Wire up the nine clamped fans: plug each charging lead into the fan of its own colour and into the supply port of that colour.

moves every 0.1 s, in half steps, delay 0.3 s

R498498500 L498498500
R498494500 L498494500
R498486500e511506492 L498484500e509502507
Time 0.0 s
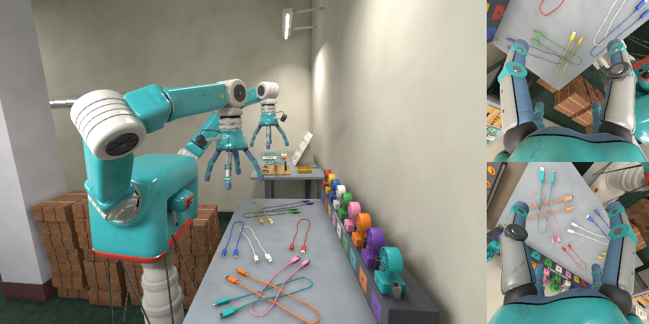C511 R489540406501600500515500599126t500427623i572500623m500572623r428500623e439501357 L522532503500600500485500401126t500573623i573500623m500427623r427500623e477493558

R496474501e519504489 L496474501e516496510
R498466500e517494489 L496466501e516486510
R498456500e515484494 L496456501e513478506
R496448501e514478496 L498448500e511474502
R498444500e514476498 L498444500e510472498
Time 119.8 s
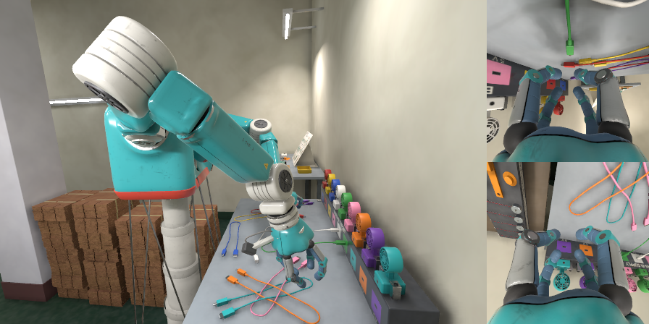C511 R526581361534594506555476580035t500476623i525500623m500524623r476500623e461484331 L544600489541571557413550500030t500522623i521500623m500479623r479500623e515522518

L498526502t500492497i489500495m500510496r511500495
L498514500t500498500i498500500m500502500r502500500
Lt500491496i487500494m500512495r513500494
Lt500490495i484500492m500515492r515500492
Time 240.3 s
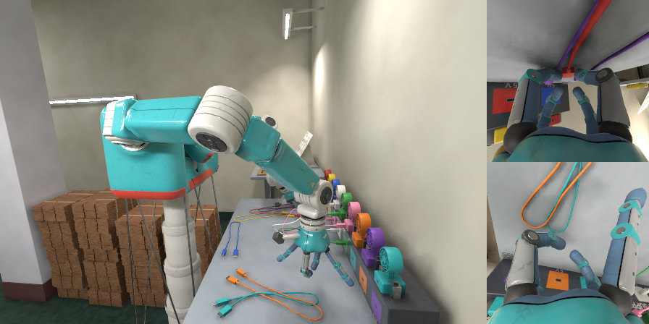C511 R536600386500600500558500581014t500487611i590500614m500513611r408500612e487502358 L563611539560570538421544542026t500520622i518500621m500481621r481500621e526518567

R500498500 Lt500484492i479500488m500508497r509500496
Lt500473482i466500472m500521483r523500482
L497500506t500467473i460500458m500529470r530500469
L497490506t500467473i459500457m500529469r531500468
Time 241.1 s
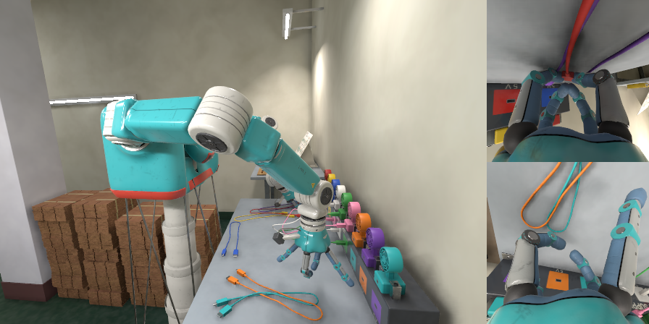C511 R537600386500600500558500581014t500487611i590500614m500513611r408500612e487502359 L562609540560570539421544543005t500515620i516500621m500496615r495500615e526517568

Lt500486493i475500485m500510494r511500493
L500496500i476500486m500508494r510500494
Lm500509494r511500493
hold
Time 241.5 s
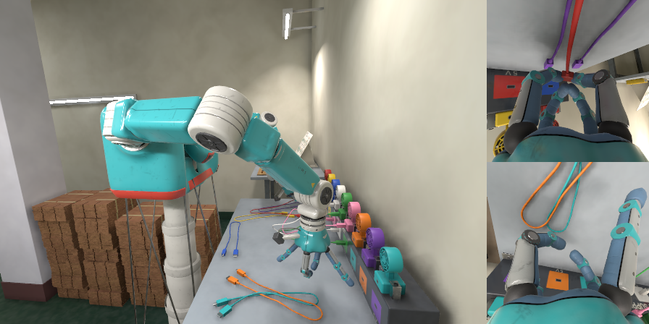C511 R536600386500600500558500581014t500487611i590500614m500513611r408500612e487502358 L562603540560570539421544543005t500515620i517500621m500496615r494500616e526513570

hold
L502486488496516499500e501482504
L507476473492534497500
L511482462492546497500
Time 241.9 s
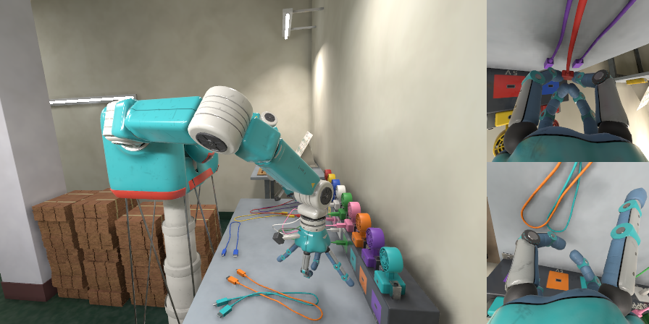C511 R536600386500600500558500581014t500487611i590500614m500513611r408500612e487502358 L562603540560570539421544543007t500516621i517500622m500496616r494500617e526513570

L514496456490550497500
L523502457488552498500
L527506458488552498500e492490519
L536506469488548500500t500483489i474500483m500512491r514500490e494496513
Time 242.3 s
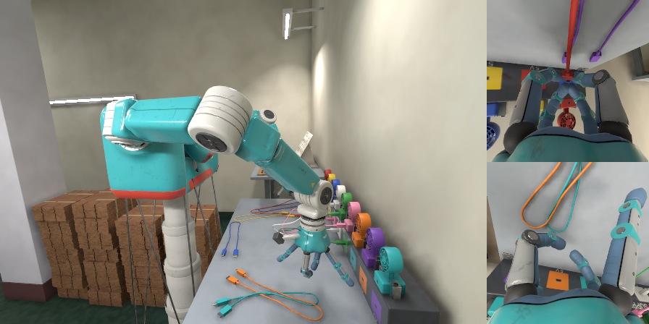C511 R536600386500600500558500581014t500487611i590500614m500513611r408500612e487502358 L565600533569571518435548559007t500516621i517500622m500496616r494500617e525509572

L542506480490540501500t500484491i476500485m500510493r512500492e494498513
L545504490494526501500t500483489i474500483m500512491r514500490e500500500
L544500494t500485491i476500485m500510493r512500492
L528496494
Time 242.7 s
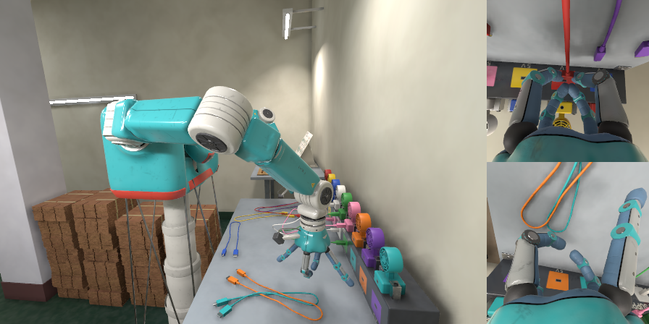C511 R536600386500600500558500581014t500487611i590500614m500513611r408500612e487502358 L573602523569570483462555575006t500515621i517500622m500496616r494500617e524508576

hold
L498498500
hold
L498498500498500500500
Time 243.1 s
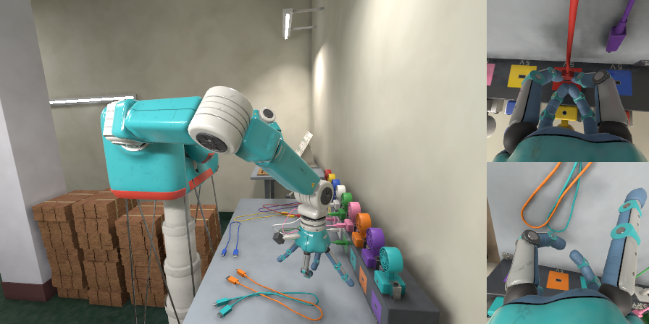C511 R537600386500600500558500581014t500487611i590500614m500513611r408500612e487502358 L579603522568570479466556576006t500515621i517500622m500496616r494500617e524508575

L501498496494498501500
L503500496490494501500
L505500495
L506498497
L506496497
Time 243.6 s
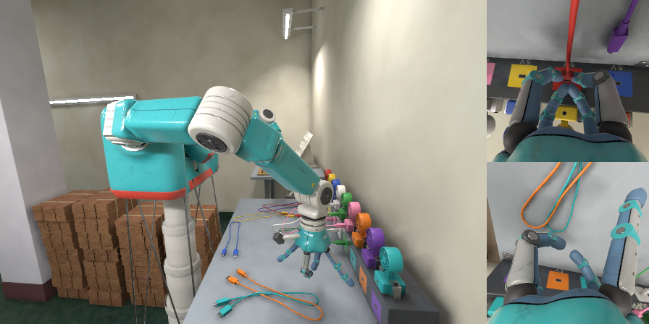C511 R536600386500600500558500581014t500487611i590500614m500513611r408500612e487502358 L580603522568570478465558574006t500515621i517500622m500496616r494500617e524509575

L506496499
L508496499
L512496498i477501486
L516496498
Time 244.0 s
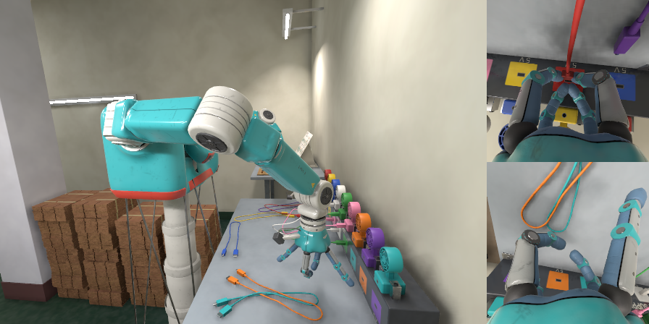C511 R536600386500600500558500581014t500487611i590500614m500513611r408500612e487502358 L581603521568570478463559572006t500515621i517500622m500496616r494500617e524509575

L518496498
L518494498t500481488i472501481m500514489r516500488
Lt500478485i467501476m500518484r521500483
Lt500475482i463501471m500522480r524500479
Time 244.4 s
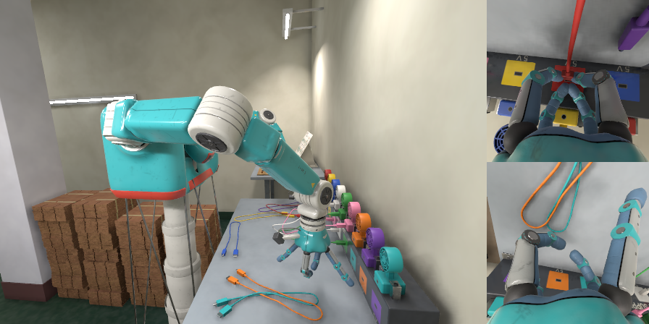C511 R536600386500600500558500581014t500487611i590500614m500513611r408500612e487502358 L583603521568570477463559572006t500515621i517500622m500496616r494500617e525510573

Lt500473479i460500465m500525475r527500474
L514494496t500469473i457500456m500529468r531500467
L506494497
L496494499
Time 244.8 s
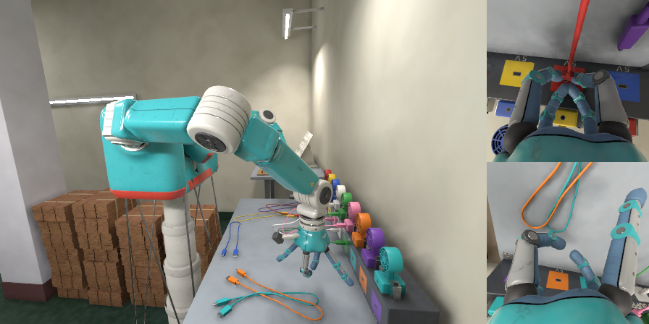C511 R536600387500600500558500581014t500487611i590500614m500513611r408500612e487502358 L583603521567571477463558572005t500514620i517500621m500496616r494500616e525509573

L490496499
L484498502
L482498502t500474479i460500464m500524476r527500475
L486498502t500478485i464500473m500519484r522500483
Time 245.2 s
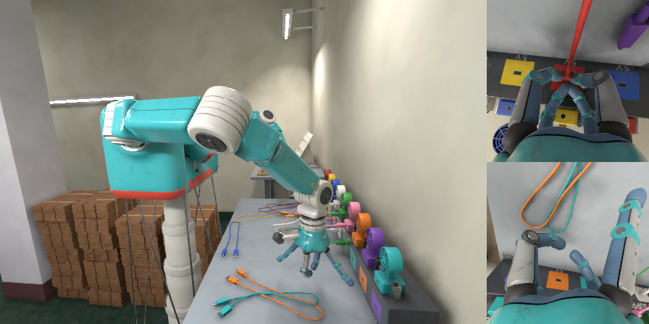C511 R536600386500600500558500581014t500487611i590500614m500513611r408500612e487502358 L583603521568570477463559572003t500514620i518500622m500497615r494500616e525509574

Lt500483490i471500481m500513490r515500490
Lt500487493i475500486m500508495r511500494
Lm500508494r511500493
hold
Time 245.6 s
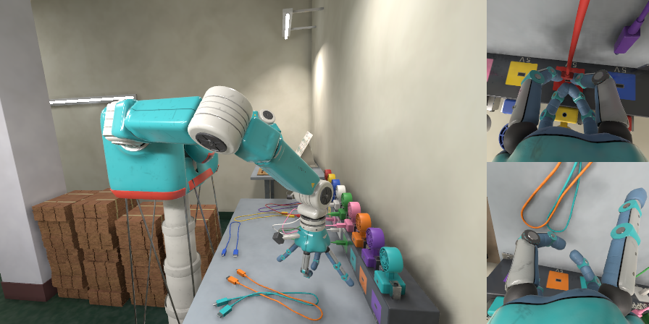C511 R536600386500600500558500581014t500487611i590500614m500513611r408500612e487502358 L580603521568570478463559572004t500514620i518500622m500497616r494500616e524510575

L496498502500498500500
L496498502496492501500
L496496502492486501500
L498496502494488501500
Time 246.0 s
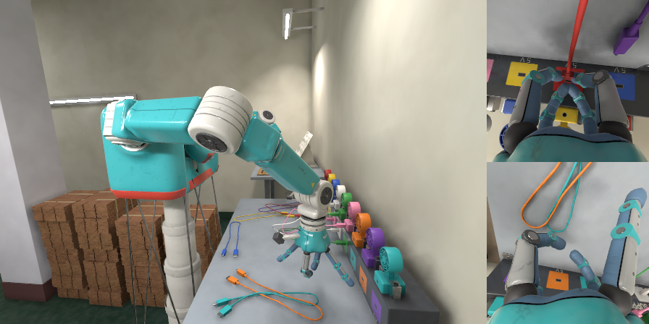C511 R536600386500600500558500581014t500487611i590500614m500513611r408500612e487502358 L580603521568570478464559572006t500515621i518500622m500496616r493500617e524510575

L502496502e503498494
L506498499e503496494
L508496497e503498494
L508496497e503500494
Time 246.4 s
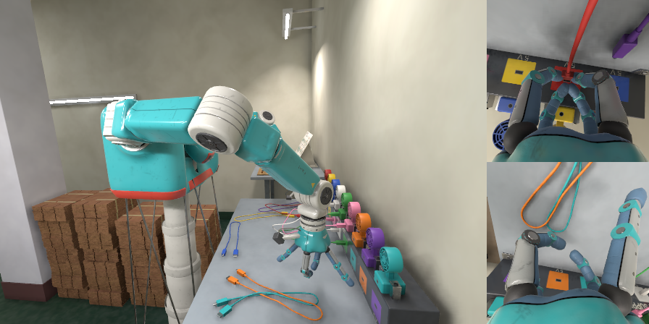C511 R536600386500600500558500581014t500487611i590500614m500513611r408500612e487502358 L580603522569569480458561567006t500515621i518500622m500496616r493500617e523511576

L512496498e503500494
R498496500 L516496498e503502494
L518496498e505502489
Lt500483490i473500483m500512491r514500490e503500494
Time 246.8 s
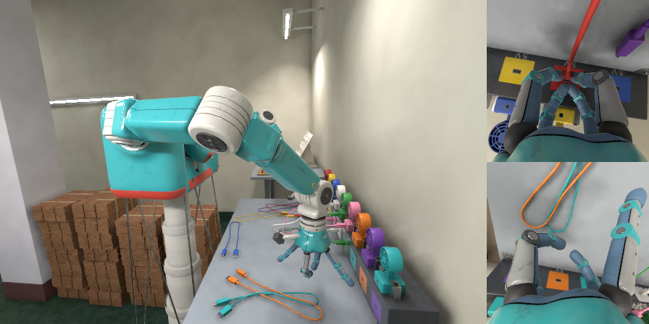C511 R536600386500600500558500581014t500487611i590500614m500513611r408500612e487502359 L582603521569569480458561567006t500515621i518500622m500496616r493500617e524510574

Lt500480486i469500478m500516486r519500485
L510498499t500477483i465500472m500520481r523500480
L510496499t500474480i461500467m500524477r526500476
Lt500472477i459500461m500526473r529500471
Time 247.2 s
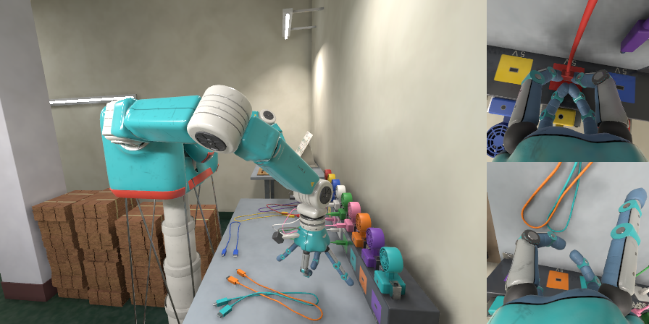C511 R536599386500600500558500581014t500487611i590500614m500513611r408500612e487502358 L584603521569570480457561567006t500515621i518500622m500496616r493500617e525510573

L510494499499500496500t500469473i457500455m500529467r531500466
L510494499498500488500m500528468r531500467
L512494498497500478500
L518494498496500470500i457500456
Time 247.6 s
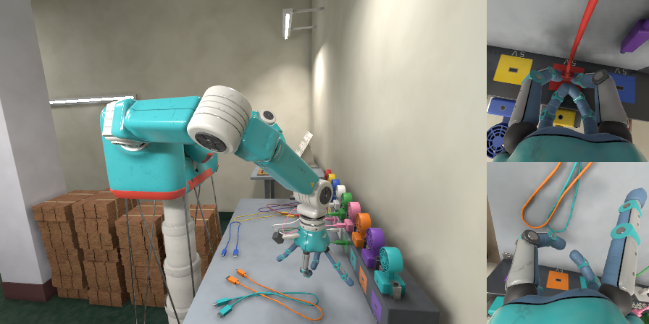C511 R536600386500600500558500581014t500487611i590500614m500513611r408500612e487502358 L584603521569570480457561567004t500514620i517500622m500497615r494500616e525510573

L522492497496500466500
L524490497496498470500
L526488497495498476500t500470475i456500455e496526497
L518494498498500484500e499514494
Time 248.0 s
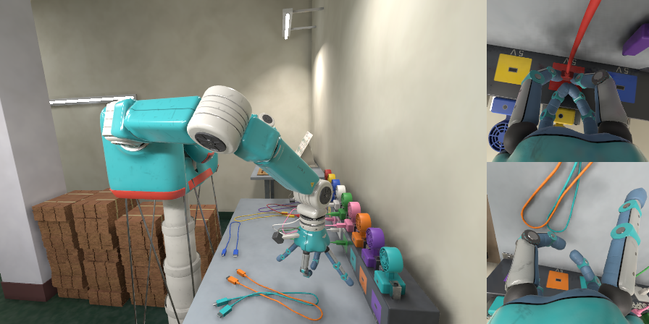C511 R536599387500600500558500581014t500487611i590500614m500513611r408500612e487502358 L584604521578559479467568566003t500514620i518500622m500497615r494500616e522519576

hold
hold
R502500484500516500500 L508494501500500498500t500477483i462500469m500523478r525500478
R504500469500534500500 L498494502t500491496i484500493m500509494r510500494
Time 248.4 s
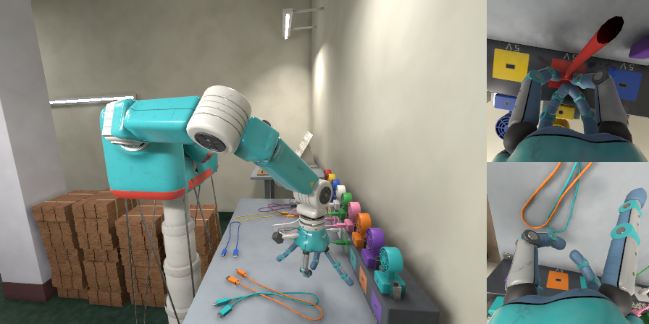C511 R536599387500600500558500581014t500487611i590500614m500513611r408500612e487502358 L585603521585548478476573564003t500513619i518500622m500497615r494500616e521522576

R503498461500544500500 L497496504t500501500i501500500m500499500r500500501
R501496464500546500500 L495494505500498500500r501500500
R499498462500540500500e493496491 L481482507t500501499i501500499m500499499r500500499
R499498464500530502500 L463470507500498502500t500502499i500500499m500499499r499500498
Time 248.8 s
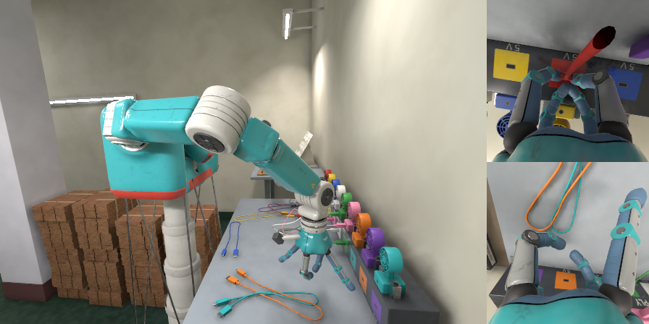C511 R537600382500600501570500571014t500487611i590500614m500513611r408500612e486502356 L585603521585548478476573564004t500514620i519500622m500497616r493500617e521522577

R501496478498518500500 L452462506504492512500t500509501i505500499m500488502r490500501
R497498492 L448462505507482525500t500519503i515500500m500475505r478500504
L446464503509474535500t500517503i514500501m500474506r477500505
L442470503507470541500t500512502i511500501m500480505r481500504e515440488
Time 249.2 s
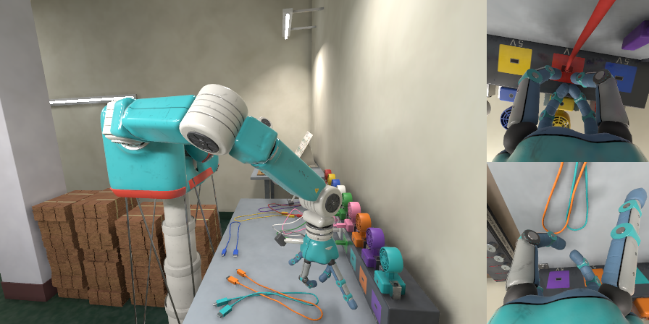C511 R537600375500600501586500551014t500487611i590500614m500513611r408500612e484501355 L581599522585549479474572564008t500515619i521500622m500494616r491500617e520519580

L440472502504468548500t500506501m500488502e516440480
L437476498500466550500m500494501r494500501e514448480
L435476496498464551500m500496501r497500501
L435478496495466551500
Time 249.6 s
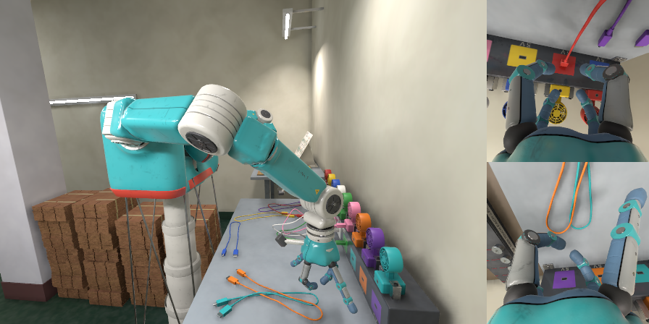C511 R537600374500600500587500548014t500487611i590500614m500513611r408500612e484502355 L569593524572569496448559561050t500533622i534500623m500470622r470500622e522507579

L439478496492468547500
L441478494491470541500
L443480493490476534500t500501500
L449480493491482525500
